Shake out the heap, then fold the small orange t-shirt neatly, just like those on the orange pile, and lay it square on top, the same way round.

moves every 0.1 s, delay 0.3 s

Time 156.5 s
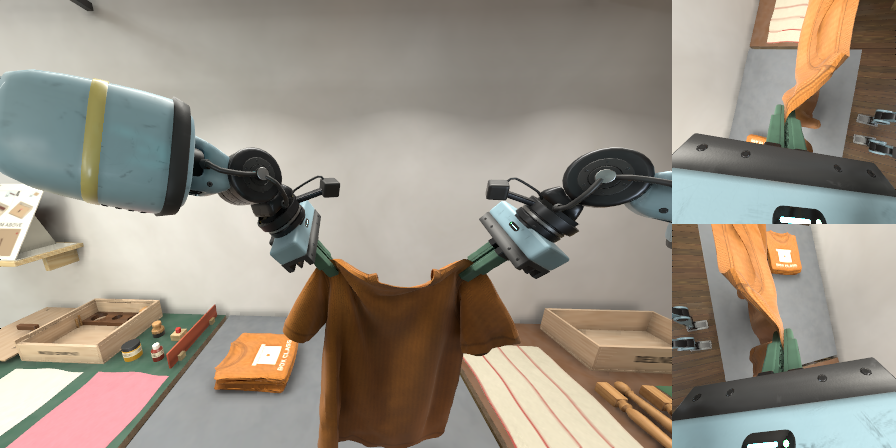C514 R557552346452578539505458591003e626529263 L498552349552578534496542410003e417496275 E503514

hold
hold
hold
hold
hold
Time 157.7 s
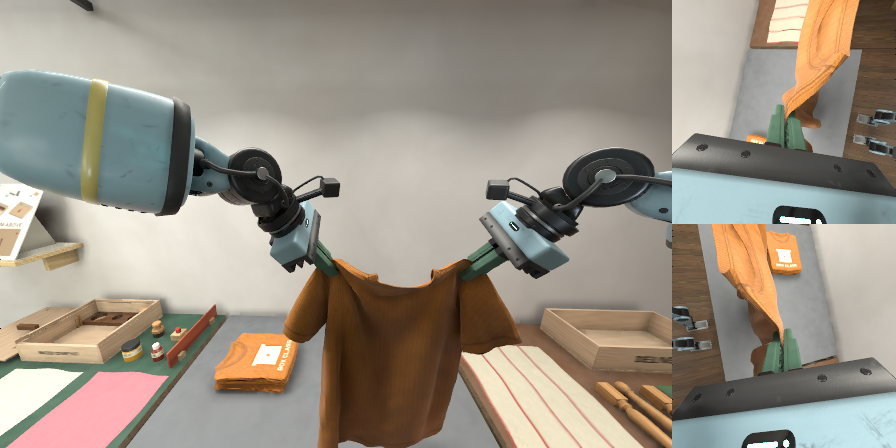C514 R557552346452578539505458591003e626529263 L498552349552578534496542410003e417496275 E503514

hold
hold
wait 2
R502501498499500498500 L499501498500500502500
R504502496499501497500 L497502497499499504500e502498498
R505504494498502495500 L496503495498498505500
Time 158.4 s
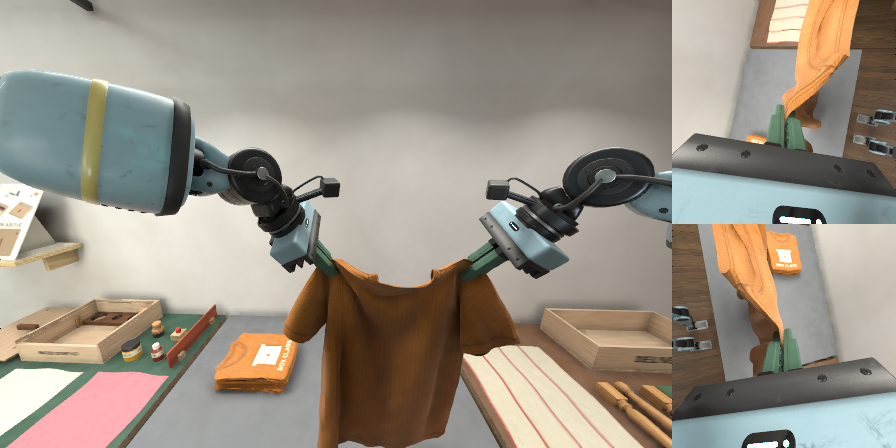C514 R557552346452578539505458591003e626529263 L498552349552578534496542410003e417496275 E503514

R507505492498503493500 L495504493498497506500e504496496
R507505492498503493500 L494505492498497507500e504496496
R507504492497503493500 L493504493498497508500e505496496
R506504493497503494500 L495504494498498506500e504498497
R504504495498502496500e499495497 L497503496499498504500e501499498
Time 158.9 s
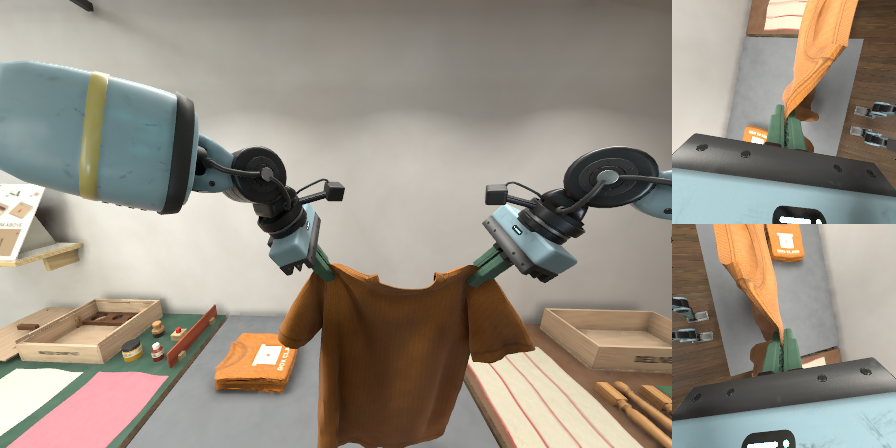C514 R559553343460583538504460591003e625527262 L496553346544583534495540408003e418495274 E503514

L498502498
R500498499 L499499499500500501500
L499501500
hold
hold
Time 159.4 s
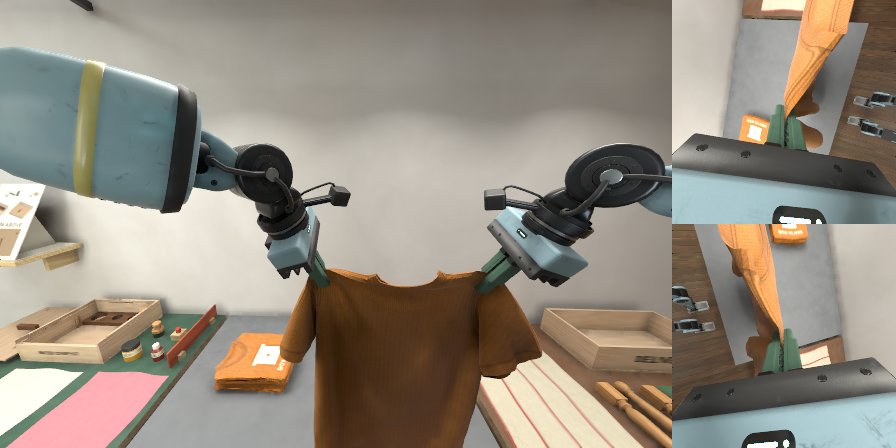C514 R561555340467587537505462593003e625525261 L494555344536587534496538408003e420494272 E503514

hold
hold
hold
hold
hold
